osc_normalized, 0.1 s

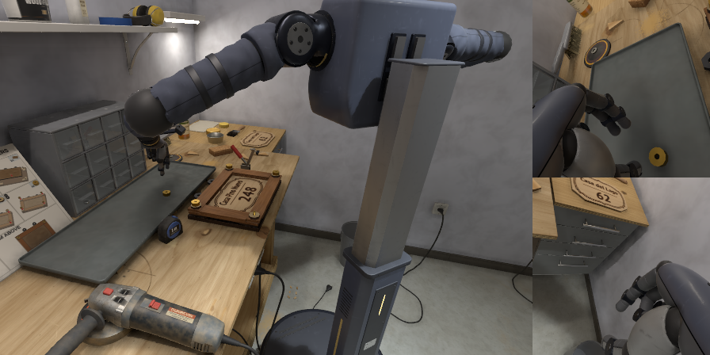R 452 -430 247, 0 0 -100, 98 19 0, 18, tips 15 24 125, 15 69 126, 6 44 74, -9 40 66, -21 39 60. L 461 476 131, 0 0 -100, -95 32 0, 37, tips 15 -21 125, 23 -73 126, 6 -73 126, -10 -41 66, -21 -39 59. Base. Camera -552 576 586, 80 -40 -45, -43 -90 4

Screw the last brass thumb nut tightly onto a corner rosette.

[0.000, 0.000, 0.000, 0.000, 0.000, 0.000, 0.63, 0.000, 0.000, 0.000, 0.000, 0.000, 0.000, 0.000, 0.000, 0.000, 0.000, 0.000, 0.000, 0.000, 0.000, 0.000, 0.002, 0.000, -0.075, 0.000, 0.000, 0.000, 0.23, 0.000, 0.000, 0.000, 0.000, 0.000, 0.000, 0.000, 0.000, 0.000, 0.000, 0.000, 0.000, 0.000, 0.000, 0.000, 0.000, 0.000, 0.000]
